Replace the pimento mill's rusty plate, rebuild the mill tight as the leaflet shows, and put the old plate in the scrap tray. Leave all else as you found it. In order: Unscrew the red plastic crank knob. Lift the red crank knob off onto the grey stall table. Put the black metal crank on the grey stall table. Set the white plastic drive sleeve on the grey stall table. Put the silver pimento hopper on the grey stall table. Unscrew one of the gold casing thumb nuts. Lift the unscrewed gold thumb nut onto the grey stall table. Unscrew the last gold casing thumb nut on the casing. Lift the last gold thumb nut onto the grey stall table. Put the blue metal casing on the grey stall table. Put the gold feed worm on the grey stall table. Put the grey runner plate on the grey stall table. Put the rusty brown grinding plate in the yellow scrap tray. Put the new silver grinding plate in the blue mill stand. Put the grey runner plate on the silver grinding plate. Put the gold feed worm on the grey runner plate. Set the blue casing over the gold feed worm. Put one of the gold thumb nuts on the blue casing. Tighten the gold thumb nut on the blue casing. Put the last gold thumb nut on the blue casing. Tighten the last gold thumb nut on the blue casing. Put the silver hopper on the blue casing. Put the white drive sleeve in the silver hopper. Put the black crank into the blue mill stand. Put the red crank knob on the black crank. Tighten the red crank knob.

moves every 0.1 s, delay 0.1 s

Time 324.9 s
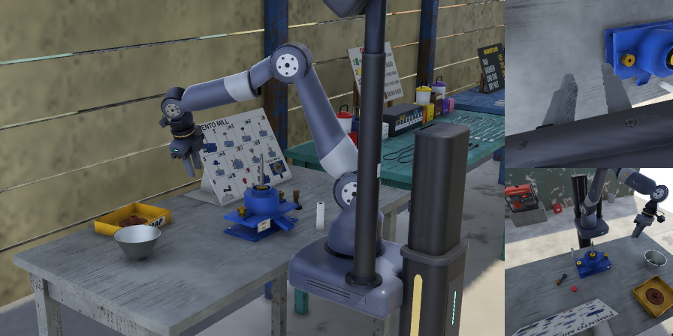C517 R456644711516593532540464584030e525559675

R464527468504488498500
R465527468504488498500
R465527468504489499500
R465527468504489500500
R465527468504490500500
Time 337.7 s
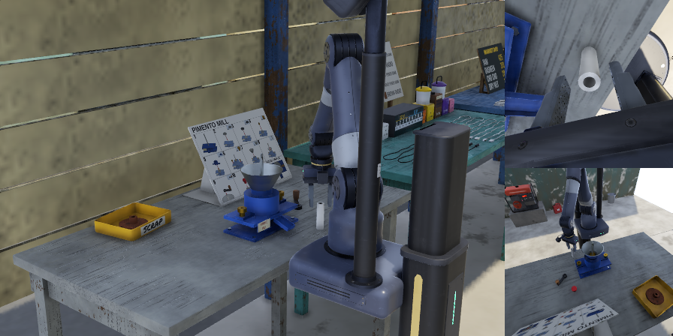C517 R552684750500600500600500504047e561555702

R500507500
R500503500
hold
R500500500500500500460
R500500500500500500460
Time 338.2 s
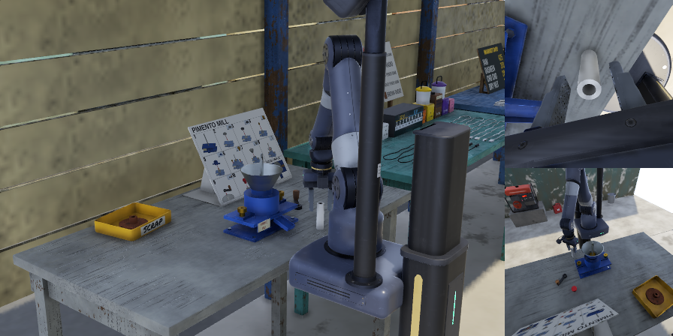C517 R552686750500600500600500504046e560557705

R500501500500500500460
hold
hold
hold
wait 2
R500495500
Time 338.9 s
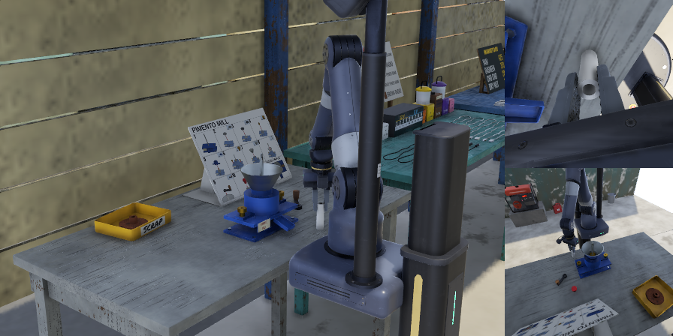C517 R552686750500600500600500504021e560557705

R500487500
R496472500
R492459501
R488450501
R486448501
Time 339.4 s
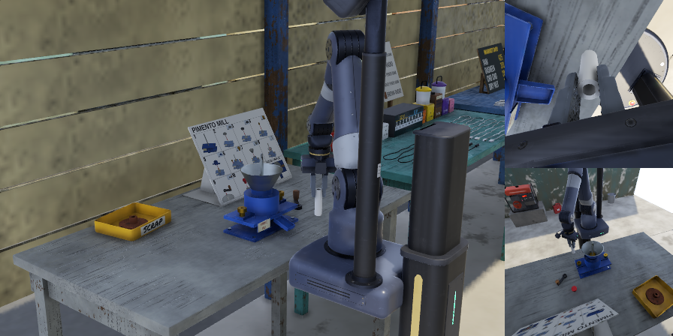C517 R550672750500600501600500504021e561553695

R483447501
R481449502
R478449503
R476451502
R473452502500500500500
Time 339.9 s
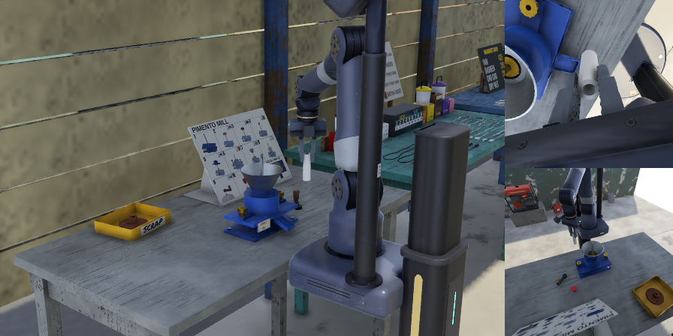C517 R539643751500600501600500504021e563548679

R469455503
R462460504
R458470503
R454484503
R454496504
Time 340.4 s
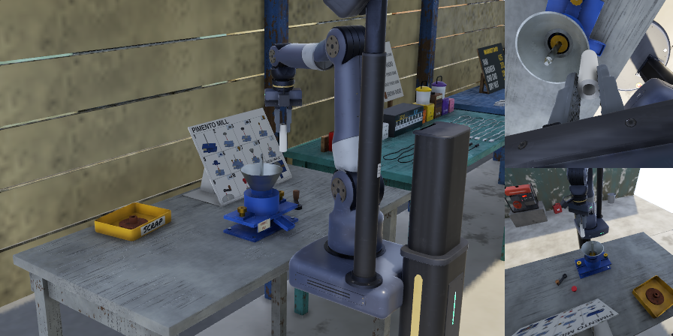C517 R520621752500600501600500504021e560548678

R463503503
R475504502
R488503501
hold
hold
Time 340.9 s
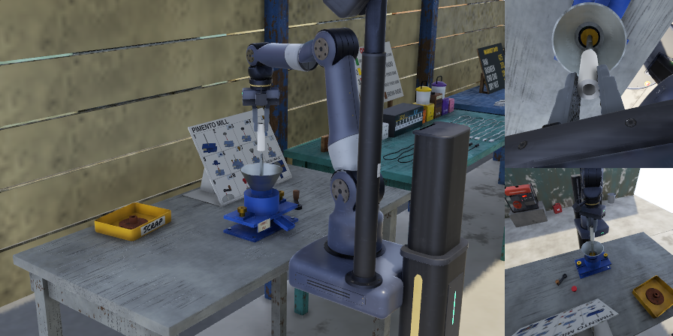C517 R505621753500600500600500504021e553550685

R500500500
hold
R500502500
R501503500501500500500
R501507501
R501513500
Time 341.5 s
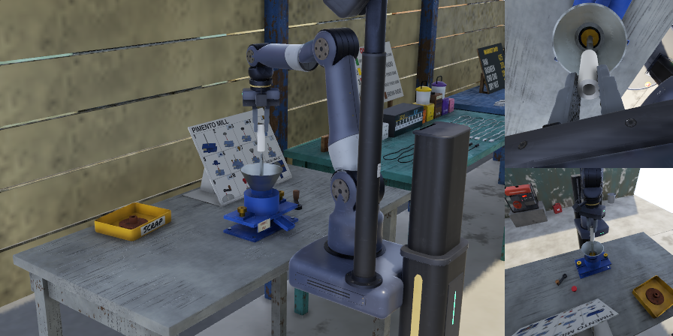C517 R505622753500600501600500504021e553550684

R501517500
R500517500
R500513500
hold
hold
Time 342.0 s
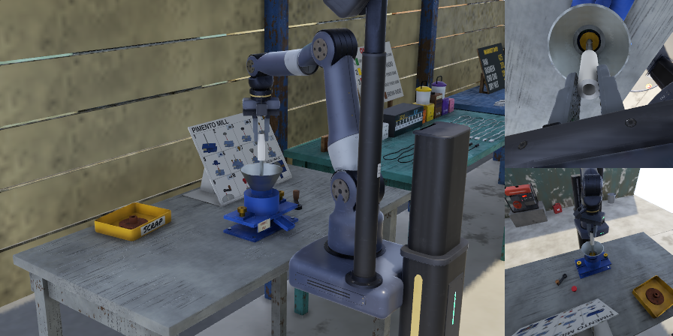C517 R505629753500600501600500504021e553551686

hold
R500511500
R500523500
R500536500
R500543500
R500538500
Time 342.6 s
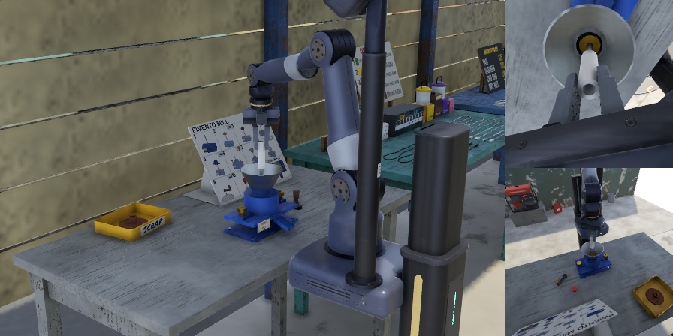C517 R505639753500600501600500504021e551552688

R500526500
R500516500
R500511500
R500506500
hold
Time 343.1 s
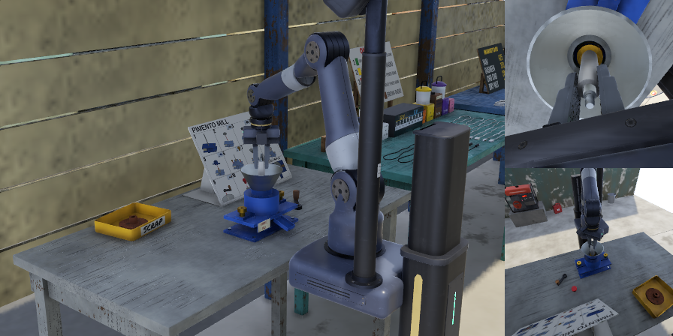C517 R505652753500600501600500504021e548553692

hold
R500504500500500500525
hold
hold
hold
hold
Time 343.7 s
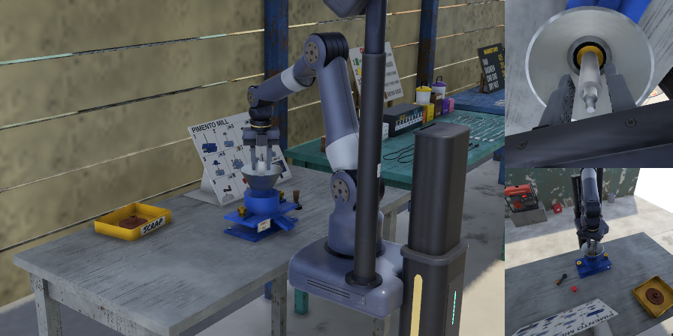C517 R505653753500600501600500504040e548554692

hold
hold
hold
R500488500
R500475500500500500504
R501463500
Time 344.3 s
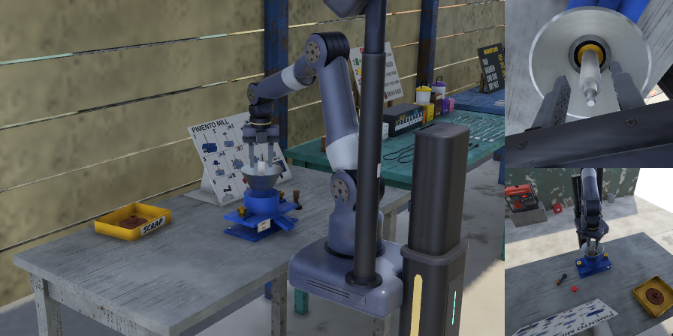C517 R505649753500600502600500504046e548553691

R503457503
R507457509
R512462516
R519482524
R523502530
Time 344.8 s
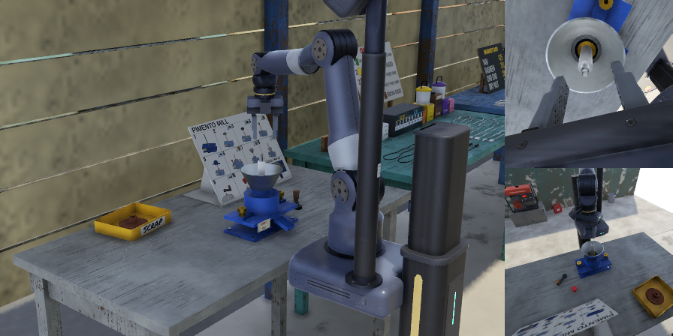C517 R509627758499600502600501504050e553551687

R524520532
R523531530
R522538527
R520540525500500499500
R518541523
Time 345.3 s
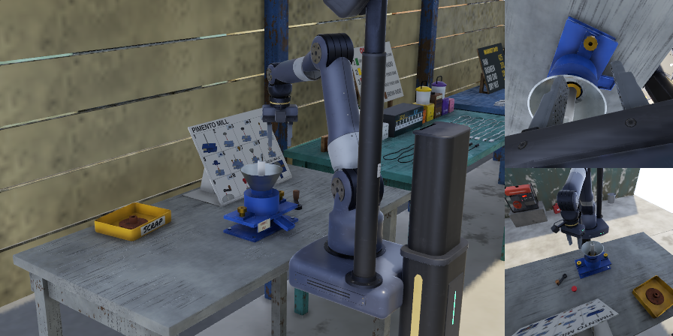C517 R521641774500600501600500504050e553555699

R517543522500500500500
R517544521
R516544521500500500500
R515544520
R515544518
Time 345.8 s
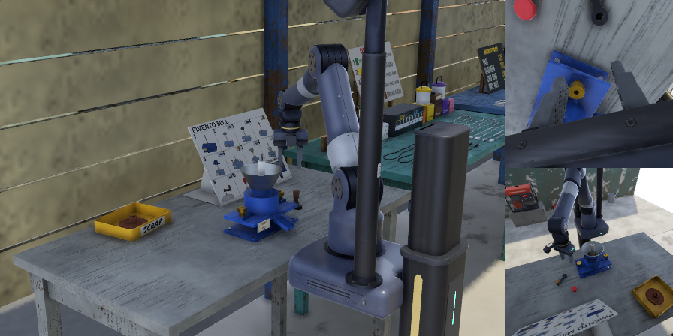C517 R530664786500600500600500504050e552564715

R514543517
R513541516
R510532512
R507522508
R503511504
